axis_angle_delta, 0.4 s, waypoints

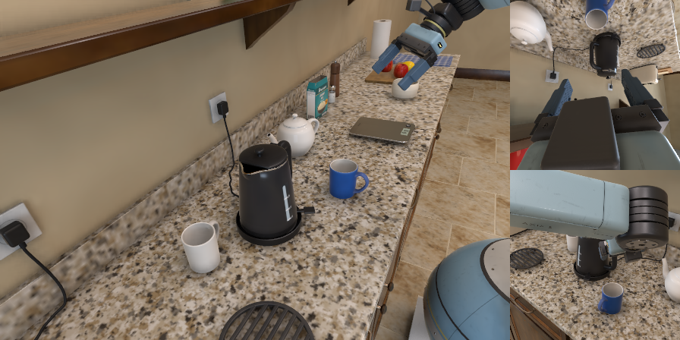R -4 -479 1257, 46 -52 -72, 63 76 -15, 94. Camera 836 -325 1514, -68 -49 -54, -53 84 -9

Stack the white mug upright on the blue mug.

position: 15.2 -5.8 -2.7; rotation: 0.08 0.72 0.69 23.8
